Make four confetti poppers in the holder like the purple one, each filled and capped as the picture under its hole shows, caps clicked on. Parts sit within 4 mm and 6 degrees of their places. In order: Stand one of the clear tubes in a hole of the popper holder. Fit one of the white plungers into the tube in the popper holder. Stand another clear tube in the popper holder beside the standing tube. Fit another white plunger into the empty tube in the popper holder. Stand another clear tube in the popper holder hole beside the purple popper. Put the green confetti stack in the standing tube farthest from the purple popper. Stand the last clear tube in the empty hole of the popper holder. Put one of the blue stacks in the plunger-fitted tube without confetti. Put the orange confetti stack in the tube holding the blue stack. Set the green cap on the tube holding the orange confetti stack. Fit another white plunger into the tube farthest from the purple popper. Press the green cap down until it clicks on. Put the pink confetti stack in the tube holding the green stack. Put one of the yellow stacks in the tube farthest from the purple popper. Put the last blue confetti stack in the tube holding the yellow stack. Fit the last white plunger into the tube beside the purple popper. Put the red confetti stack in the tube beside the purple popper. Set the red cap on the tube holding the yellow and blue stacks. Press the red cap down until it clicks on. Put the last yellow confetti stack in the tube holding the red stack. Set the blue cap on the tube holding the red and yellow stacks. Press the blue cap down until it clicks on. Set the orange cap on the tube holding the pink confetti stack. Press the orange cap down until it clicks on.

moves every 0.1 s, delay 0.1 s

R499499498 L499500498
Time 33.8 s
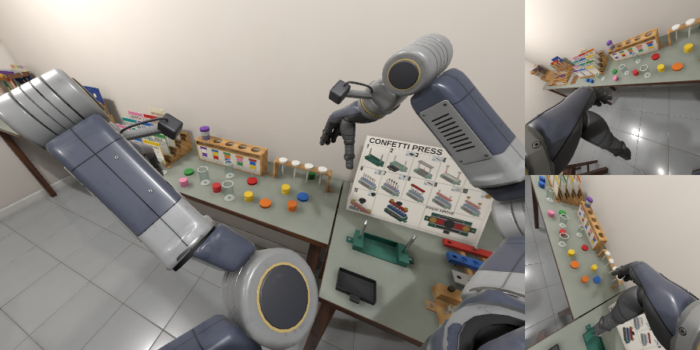C537 R547566359500600500476500597096t515488623i521606624m504606625r487607622l472604602e606560297 L443573330500600500525500403096t515512623i521394624m504394625r487393622l472396602e502565275 E486536

hold
L499499499i501500500r500511501l500502501
Li502500500m501500500r500542494l502524507
Li502500500m502500500r502563467l506554496
Lr503551448l507561468
Ll504537454
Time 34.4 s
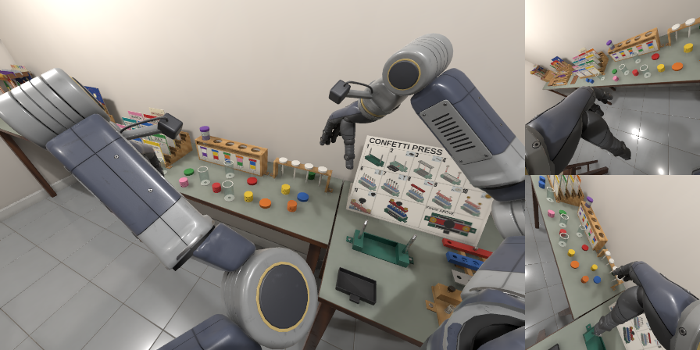C537 R547566359500600500476500597096t515488623i521606624m504606625r487607622l472604602e606560297 L443573330500600500525500403096t515512623i523395624m505394625r488437613l474423609e501565275 E486536

Ll502511463
Ll500500484
Lr500499495l501500495
Ll500500498
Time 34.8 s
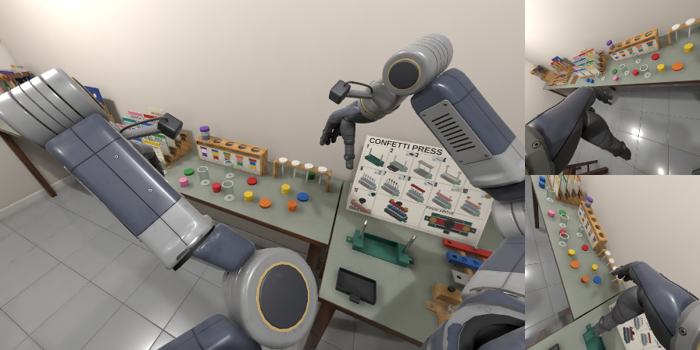C537 R547566359500600500476500597096t515488623i521606624m504606625r487607622l472604602e606560297 L443572330500600500525500403096t515512623i523394624m506394625r490461571l479461562e501565275 E486536

Ri501500500r500489501l500498501
Ri502500500m501500500r500458494l502476507
Ri502500500m502500500r502437467l506446496
Rm502500500r503449447l507439468
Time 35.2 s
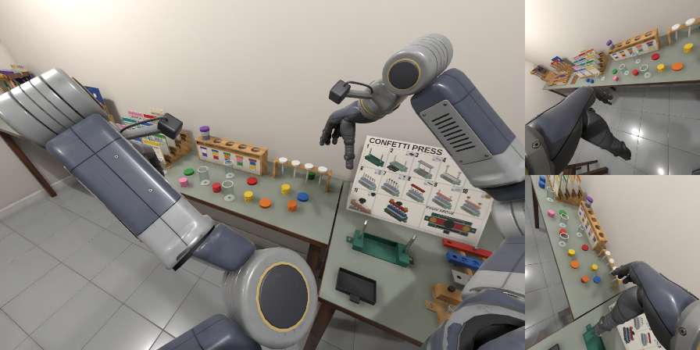C537 R547566359500600500476500597096t515488623i522605624m504606625r487590622l472598605e606560297 L443572330500600500525500403096t515512623i523394624m506394625r490460566l479461560e501565275 E486536

Rr502477457l505461455
Rl501489465
Rr500500496l500501484
Rr500500498l500501494
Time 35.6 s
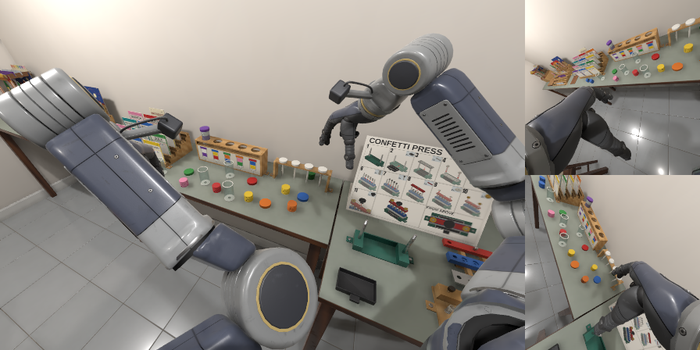C537 R547566359500600500476500597096t515488623i523606624m506606625r490540571l479538566e606560297 L443572330500600500525500403096t515512623i523394624m506394625r490460566l479461560e501565275 E486536

R499498499r500501495l501500497 L500498498
R499494499r500500498e500494500 L500494498e500495500
R499488499r500500498e500489500 L499489499e500489500
R500483498r500500499e499485501 L499484499e499484501
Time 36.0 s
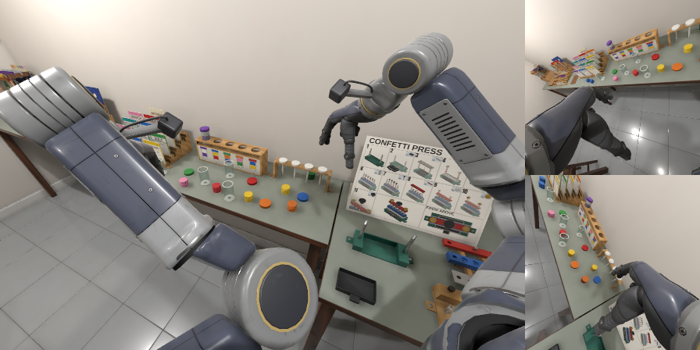C537 R547566359500600500475500597096t515488623i523606624m506606625r490540567l479539560e606560297 L443572330500600500525500403096t515512623i523394624m506394625r490460566l479461560e502565275 E486536

R499478498e499482502 L499479498e499481501
R499474499e499477502 L499474498e499477501
R499474499e499476501 L499474498e499476501
R499477498e500478500 L499478499e499479501
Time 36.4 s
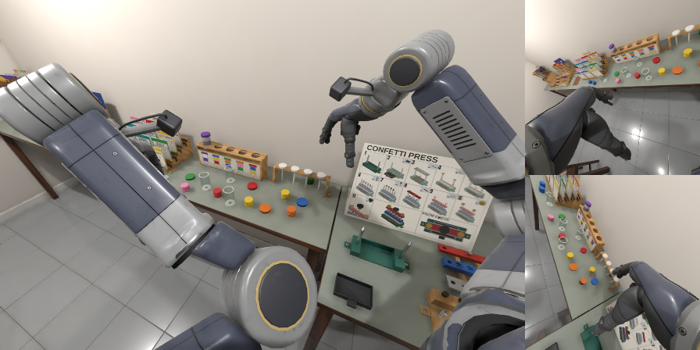C537 R547565359500600500476500597096t515488623i523606624m506606625r490540567l479539560e606559297 L443571330500600500524500403096t515512623i523394624m506394625r490460566l479461560e501564275 E486536

R499479498e500480500 L499480499e500480500
R499481499e500482501 L499482499e500481500
R499478499e499480501 L499479498e499480501
R499480498e500482501 L499481498e499482501
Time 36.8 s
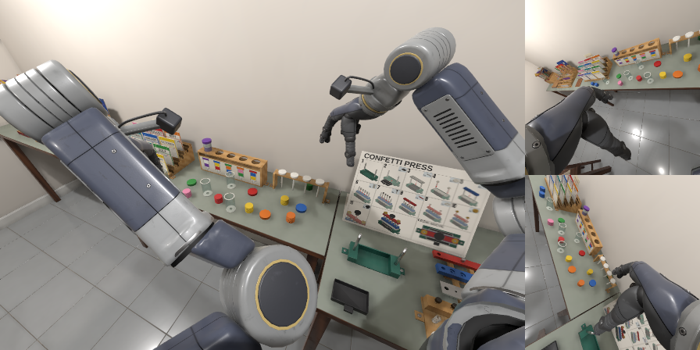C537 R547565359500600500476500597096t515488623i523606624m506606625r490540567l479539560e606559297 L443571330500600500525500403096t515512623i523394624m506394625r490460566l479461560e501564275 E486536

R499481498e500482500 L499481498e500481500
R499481498e500482500 L499481499e500481500
R500481498e500483501 L499481499e499482501
R499480499e500481501 L499480498e500481501
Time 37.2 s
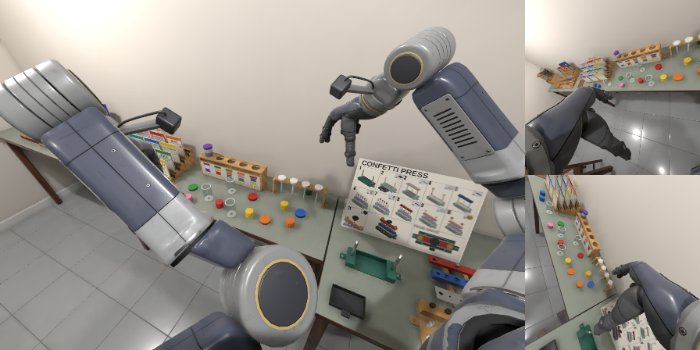C537 R547564359500600500475500597096t515488623i523606624m506606625r490540567l479539560e606559297 L443571330500600500524500403096t515512623i523394624m506394625r490460566l479461560e501563275 E486536

R499478499e500479501 L499479498e500479500
R499477498e500478501 L499478498e500479500
R499477498e499478501 L499477498e499478501
R499477498e499479501 L499477498e499479501
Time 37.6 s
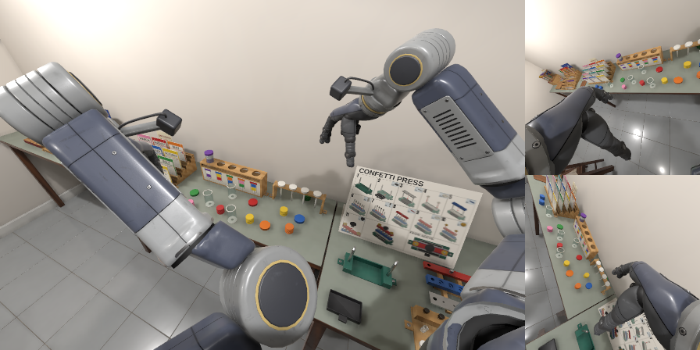C537 R547565359500600500476500597096t515488623i523606624m506606625r490540567l479539560e606559297 L443571330500600500525500403096t515512623i523394624m506394625r490460566l479461560e501564275 E486536

R499479498e500480500 L499479499e500480500
R499480499e500481500 L499481499e500481500
R499483499e500483500 L499484498e500483500
R499487498e501487500 L499488498e501487499
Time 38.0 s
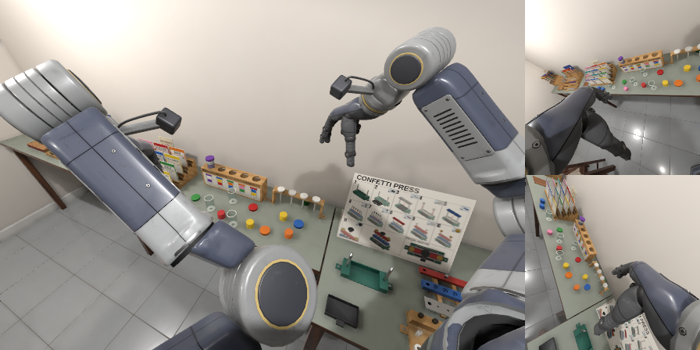C537 R547564359500600500475500597096t515488623i523606624m506606625r490540567l479539560e606559297 L443571330500600500525500403096t515512623i523394624m506394625r490460566l479461560e501563275 E486536

R499493498e501493500 L499493498e500492498
hold
hold
hold
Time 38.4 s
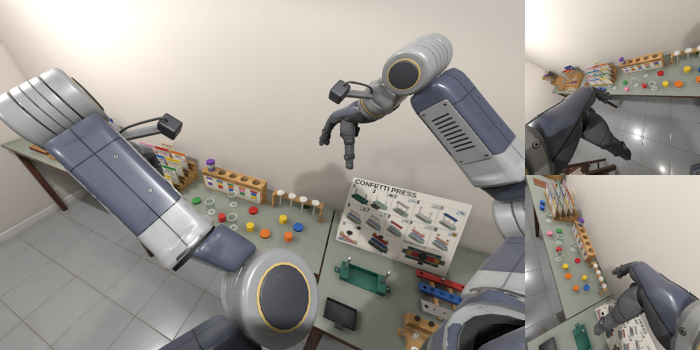C537 R547566359500600500476500597096t515488623i523606624m506606625r490540567l479539560e606560297 L443572330500600500525500403096t515512623i523394624m506394625r490460566l479461560e502564275 E486536

hold
hold
B501501499
B506504495
B512509489
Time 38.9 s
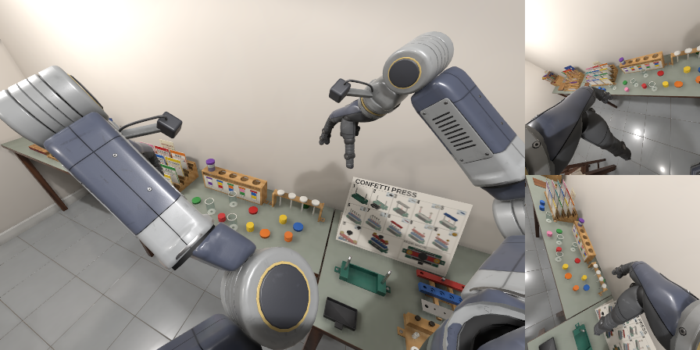C537 R547566359500600500475500597096t515488623i523606624m506606625r490540567l479539560e606560297 L443572330500600500525500403096t515512623i523394624m506394625r490460566l479461560e501564275 E486536

B519513483
L496501502 B525517478
B531521473
B535524469
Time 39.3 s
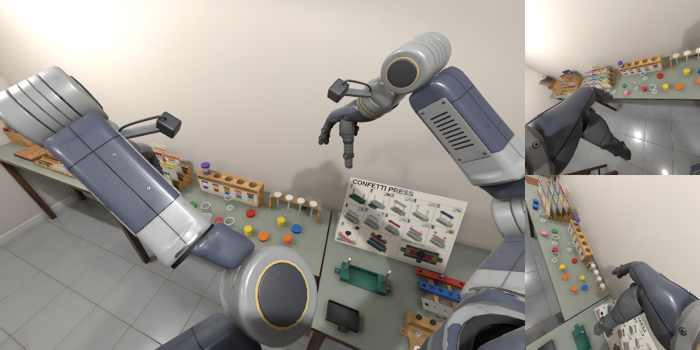C537 R546566359500600500475500597096t515488623i523606624m506606625r490540567l479539560e605559298 L443572330500600500525500403096t515512623i523394624m506394625r490460566l479461560e500564276 E486536

B540527464
B545530460
B549533457
B552534455
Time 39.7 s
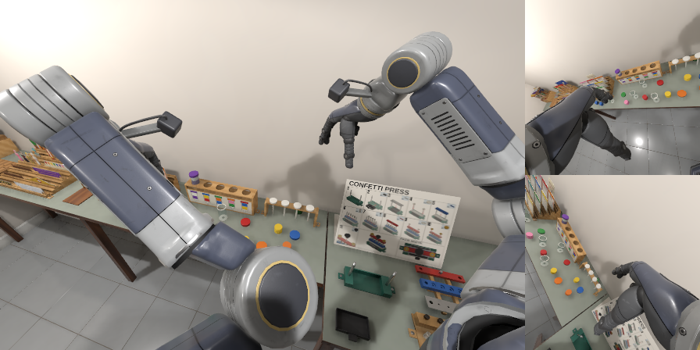C537 R547566359500600500476500597096t515488623i523606624m506606625r490540567l479539560e605560298 L443572330500600500525500403096t515512623i523394624m506394625r490460566l479461560e501564276 E486536

B554535453
B556537451
B557538450
B557537449
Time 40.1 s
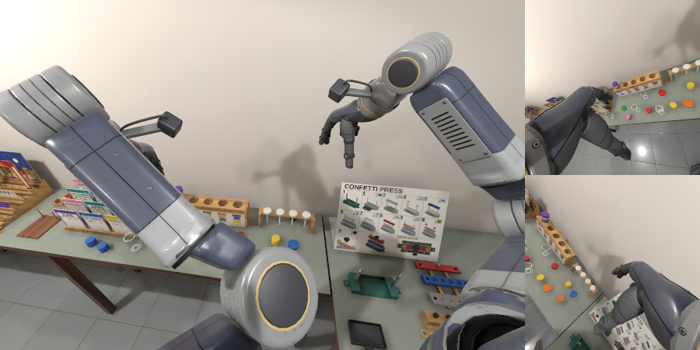C537 R547566359500600500476500597096t515488623i523606624m506606625r490540567l479539560e606560297 L443572330500600500525500403096t515512623i523394624m506394625r490460566l479461560e502564275 E486536

B557536450
B555536451
B553536453
B551534455
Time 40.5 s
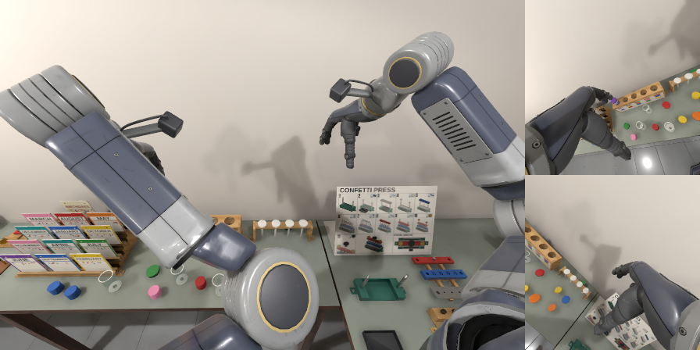C537 R547566359500600500476500597096t515488623i523606624m506606625r490540567l479539560e606560297 L444572330500600500525500403096t515512623i523394624m506394625r490460566l479461560e502564275 E486536

B548531458
B543529462
B538526466
B533523470
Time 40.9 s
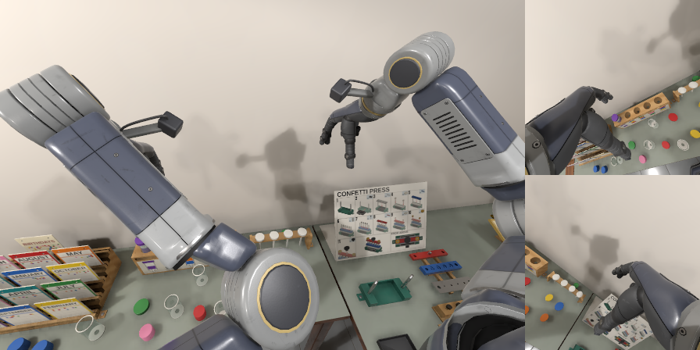C537 R547566358500600500475500597096t515488623i523606624m506606625r490540567l479539560e607560296 L444572330500600500525500403096t515512623i523394624m506394625r490460566l479461560e503564274 E486536

B528519475
B522515480
B516511485
B510507491
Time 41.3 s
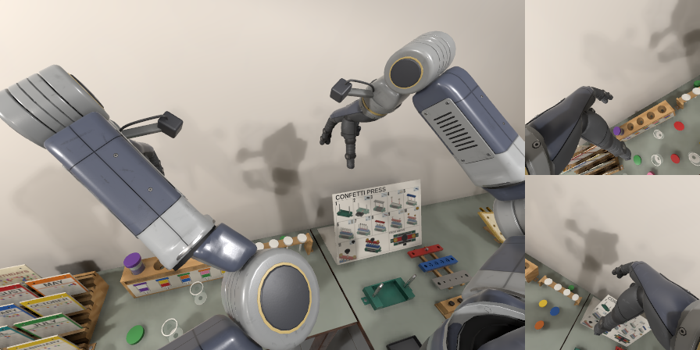C537 R547566358500600500476500597096t515488623i523606624m506606625r490540567l479539560e607560296 L444572329500600500524500403096t515512623i523394624m506394625r490460566l479461560e503564274 E486536

hold
hold
hold
E507508
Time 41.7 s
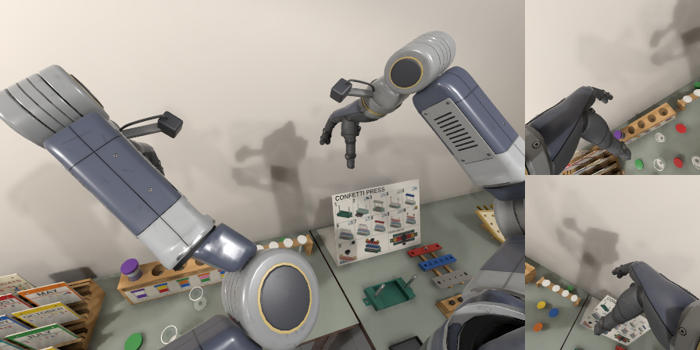C537 R547566358500600500475500597096t515488623i523606624m506606625r490540567l479539560e607560296 L444572329500600500525500403096t515512623i523394624m506394625r490460566l479461560e502564274 E486536

E527529
E548552
E557561
E546549
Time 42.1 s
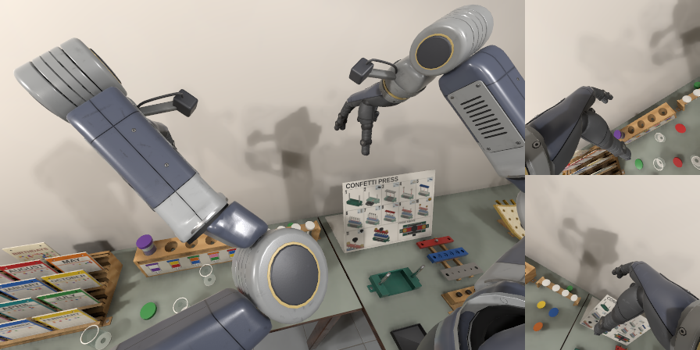C543 R559563355500600500484500599096t515488623i523606624m506606625r490540567l479539560e612557288 L453570335500600500516500401096t515512623i523394624m506394625r490460566l479461560e506562275 E491542

hold
hold
hold
hold
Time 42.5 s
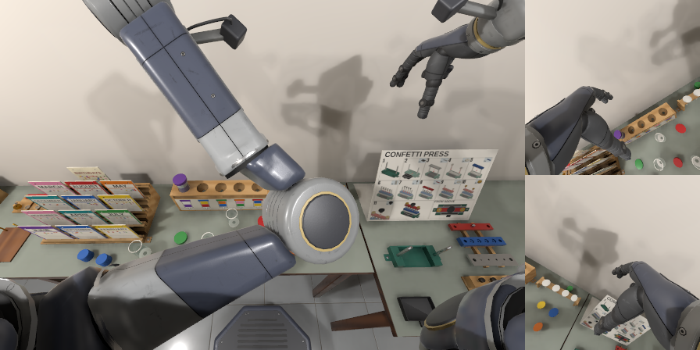C552 R578559346500600500500500600096t515488623i523606624m506606625r490540567l479539560e620553272 L471566343500600500500500400096t515512623i523394624m506394625r490460566l479461560e514558276 E500552

hold
hold
Lt500498501i501503501m500502500
L499497498t500490501i501513501m500510500
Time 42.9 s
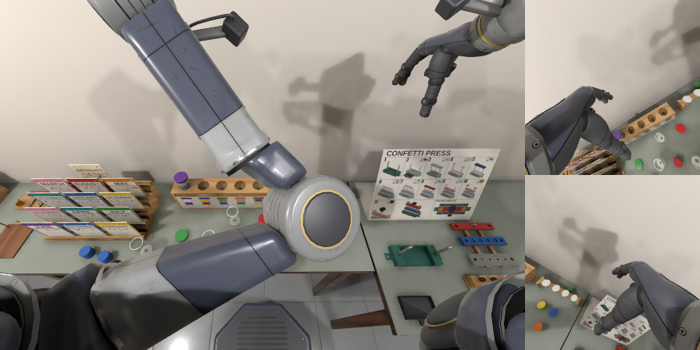C552 R579559346500600500500500600096t515488623i523606624m506606625r490540567l479539560e621553271 L471566343500600500500500400096t515512623i523394624m506394625r490460566l479461560e514558276 E500552

L499494498t500489501i500515501m500512500
L499488499t500486501i500512500m500512500
L498483499t500488500i500510500m500512500
L498492498t500489500i500504500m500511500
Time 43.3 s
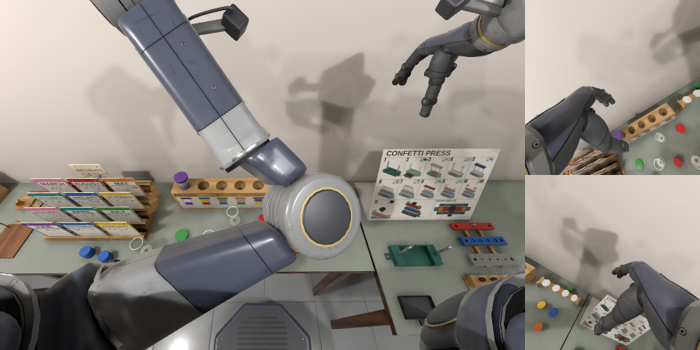C552 R579559346500600500500500600096t515488623i523606624m506606625r490540567l479539560e620553271 L471563343500600500500500400078t515500624i524410626m506406625r490460566l479461560e513556276 E500552

L499509498t500495500i500504500m500505500
L500527498i500500499
L499541497t500484499i499509500m500507499r500500498l500500499
L499548497t500499500i500501500m500501500r500500499l501500500
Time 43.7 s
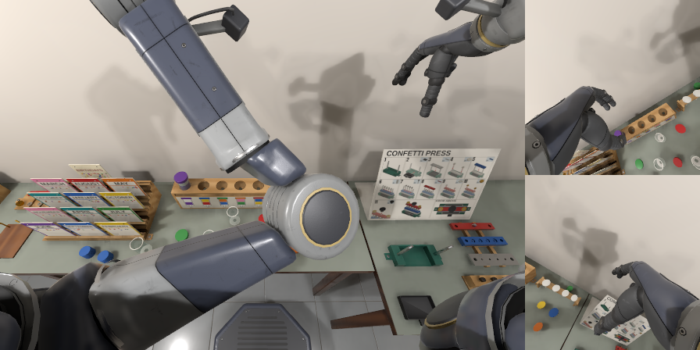C552 R579559346500600500500500600096t515488623i523606624m506606625r490540567l479539560e621553271 L471566343500600500500500400061t515491625i524415625m506415625r490460566l479461560e514559276 E500552

L500551497t500501500i500501500m500501500
L499552497500497500500r500500501
L499552497500492500500
L499552497500488500500
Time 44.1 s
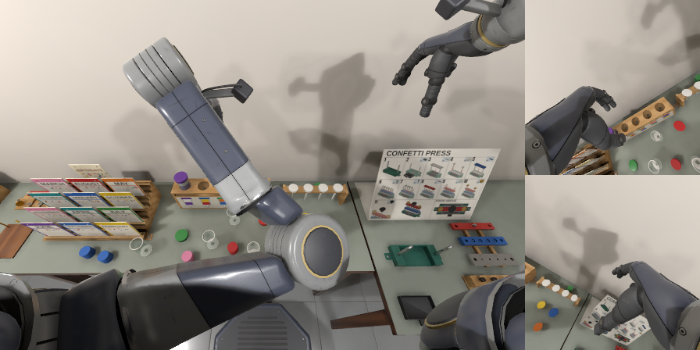C552 R579559346500600500500500600096t515488623i523606624m506606625r490540567l479539560e620553271 L472589342500600500501500400056t515488625i523418625m506417625r490460566l479461560e515576270 E500552

L500552497500486500500
L500552496501485500500
L500552497501484500500
L499551497500483500500
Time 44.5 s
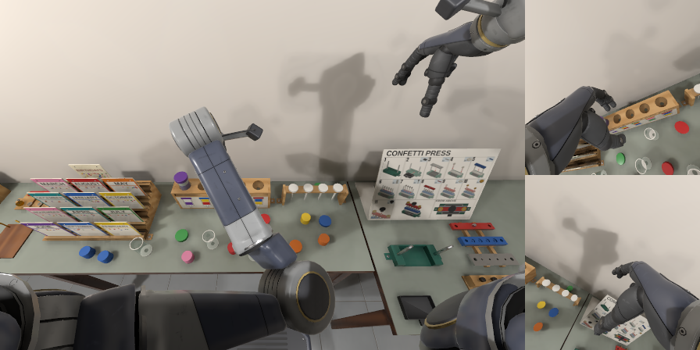C552 R579559346500600500500500600096t515488623i523606624m506606625r490540567l479539560e620553271 L472612342500600500522500402057t515489625i524418625m506417625r490460566l479461560e512594257 E500552

L499551497500483500500
L500552498500483500500
L500552498500483500500
L500551498501484500500
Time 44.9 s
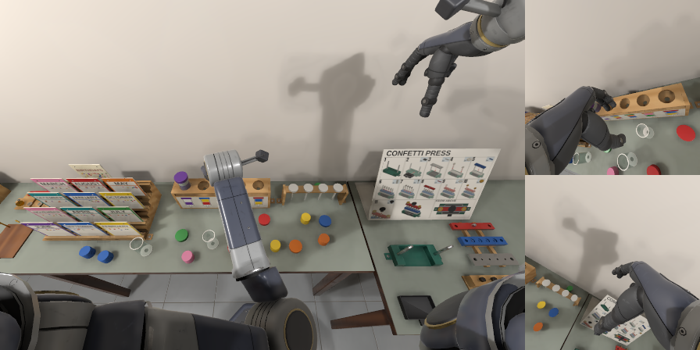C552 R579559346500600500500500600096t515488623i523606624m506606625r490540567l479539560e621553272 L472636341500600499546500411057t515489625i524418625m506417625r490460566l479461560e506606247 E500552

L499551498501485500500
L499548498500486499500
L499542499500488499500
L499531499500492500500
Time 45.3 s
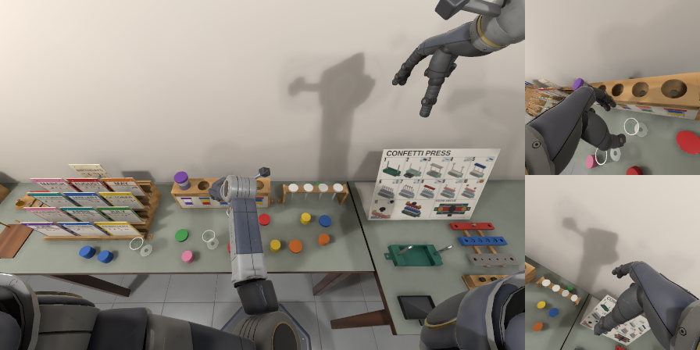C552 R579559346500600500500500600096t515488623i523606624m506606625r490540567l479539560e620553272 L472658341500600500565500424057t515489625i524418625m506417625r490460566l479461560e501612243 E500552

L499519499500496500500
L499508499501498500500
L499502499
hold
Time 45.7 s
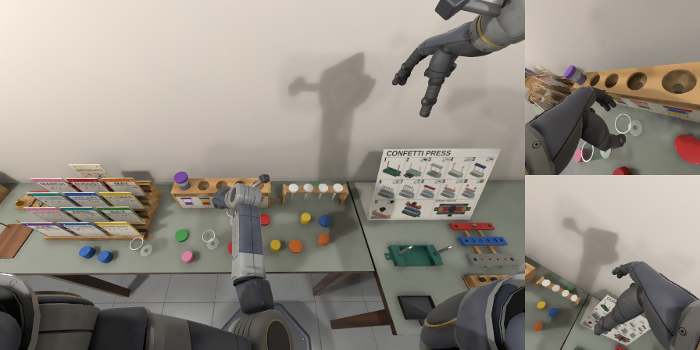C552 R579559346500600500500500600096t515488623i523606624m506606625r490540567l479539560e621553271 L472668341500600500571500430057t515489625i524418625m506417625r490460566l479461560e499615243 E500552

hold
hold
L499501499
L499504499
L499510499
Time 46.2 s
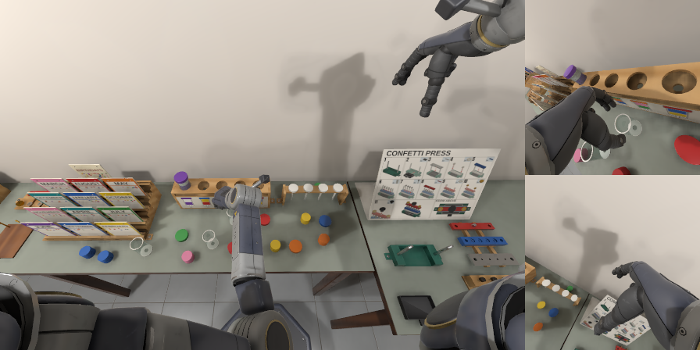C552 R579559346500600500500500600096t515488623i523606624m506606625r490540567l479539560e620553271 L472668341500600500571500430057t515489625i524418625m506417625r490460566l479461560e498615243 E500552

L499520499
L498525499t500495500i500505500m500505500
L498520499
L499511499t500495500i500505500m500505500
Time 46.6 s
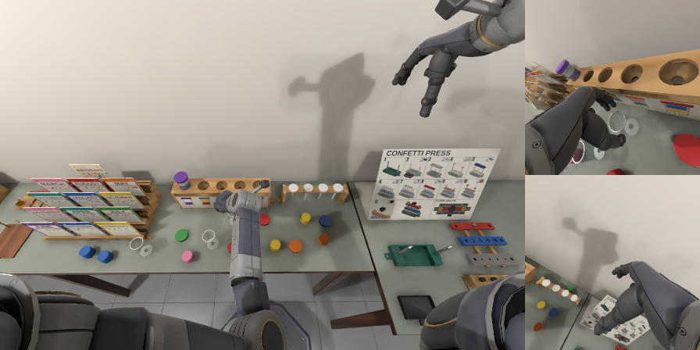C552 R579559346500600500500500600096t515488623i523606624m506606625r490540567l479539560e620553272 L472676341500600500571500430055t515488625i524419625m506418625r490460566l479461560e496617243 E500552

Lt500496500i500505500m501505500
Lt500496500i500505500m501505500
Lt500496500i500505500m500505500
Lt500496500i500505500m500505500
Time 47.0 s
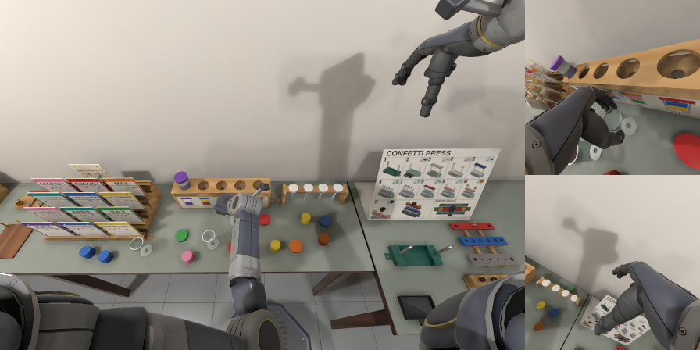C552 R579559346500600500500500600096t515488623i523606624m506606625r490540567l479539560e621553271 L472679341500600500571500430042t515483625i523426625m507425625r490460566l479461560e495618243 E500552

Lt500500499i500499500m500502500
Lt500494499i500501500r500500499l500500499
R499498499t500505501i500491501m500494500 L499499499t500488498i500504499m500504498r500500497l500500498
R499495499t500512501i500485501m500488500 L499495499t501484498i499507499m499506498l500500497
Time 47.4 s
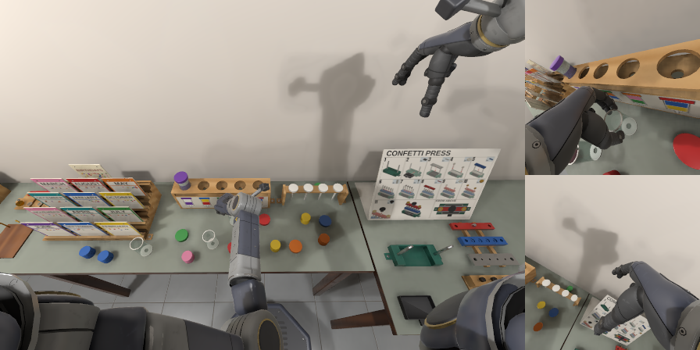C552 R579559346500600500500500600096t515488623i523606624m506606625r490540567l479539560e621553271 L472679341500600500571500430040t515482624i524427625m507427626r490460566l479461560e495618243 E500552

R497494499t500511501i501486500m500488500 L499487499500502500500m499507498r500500497
R493498501t500513500i501489500m500488500 L499473499500506500500i499508499m500508498r500500497l501500497
R488506504t500512500i500488500m500488500 L500460500500509500500t501486497r500500497
R484523507t500512500i500494500m500488500 L500451502500511500500r500500497l501499498
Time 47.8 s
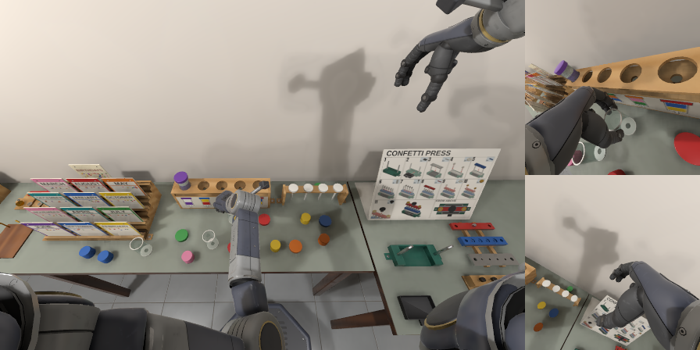C552 R578558346500600500500500600075t515501624i524589625m506593625r490540567l479539560e620552273 L472673341500600500568500427038t515480625i523427625m506427625r490460562l479461556e496617242 E500552

R482538509t500505500i500495500m500495500 L501448506500513500500r500500497l500500498
R481546510t500504500i500498500m500495500 L503448513500514500500
R480548510t500507500i500496500r500500499l500500499 L505452522500514500500r499499497l500500498
R480548509t500499500i500499500m500499500 L508461532500514500500
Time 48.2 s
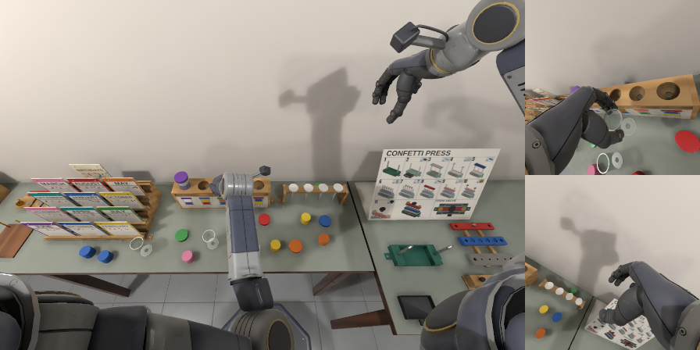C552 R571573351500600500500500600056t515511624i524581625m506582625r490540567l479539560e619561276 L473651344500600500553500415037t515480624i524428626m507428625r491460559l479461554e500613245 E500552

R480547509t500508499i500496499m500495499 L510473538500513500500
R480547509t500499500i500501500m500499500 L509487537500510500500r500499499l500499499
R480548509l500500501 L508499529500507499500
R480548508 L504505514501504499500
